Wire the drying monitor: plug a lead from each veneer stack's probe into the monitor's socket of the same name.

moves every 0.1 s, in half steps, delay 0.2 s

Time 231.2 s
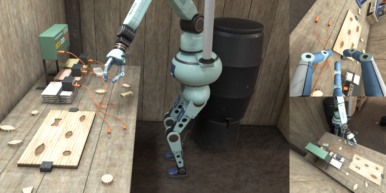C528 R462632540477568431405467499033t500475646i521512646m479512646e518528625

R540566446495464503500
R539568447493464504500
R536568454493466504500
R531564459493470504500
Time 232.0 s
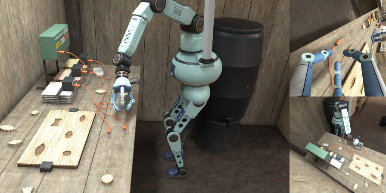C528 R478657521509562422417462459033t500476646i521512646m479512646e510552612

hold
R500500500500500500500
R499500498t500504500i497498500m504498500
R499502491
R501504481500498500500t500504500i497498500
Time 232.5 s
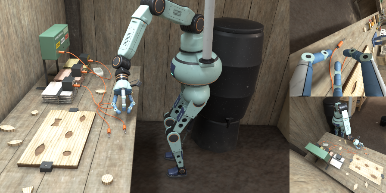C528 R479659520511562422418461457031t500476646i520512646m479512646e509554611

R502510468t500504500i497498500m503498500
R504514459500498500500t500505498i493496497m507496497
R505516453500496500500t500500501i499500500m501500500
R504518451t500508497i490494495m511494495
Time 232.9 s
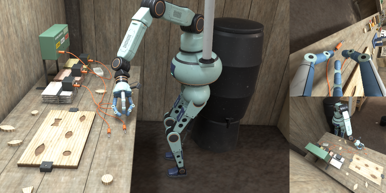C528 R479661513512562423419461456020t500482646i516509646m484509646e510559608

R505520458498498501500t500499501i501500501m499501501
R505520469t500508496i490494495m510494495
R503520482t500496502i505503503m495503503
R501516490
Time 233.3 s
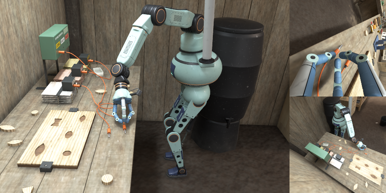C528 R481665504514562423420461454010t500485645i511506644m489506644e511568603

R501510495m492504504
R501508497
Rm499501500
hold
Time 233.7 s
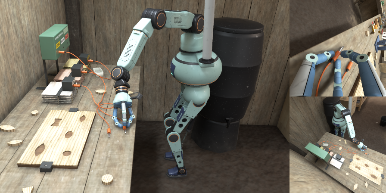C528 R481667503514562422420461455019t500483646i515509646m485509647e512570602

hold
Rt500500501m506496500
Rt500508501
Rm507496500
Rm507495499
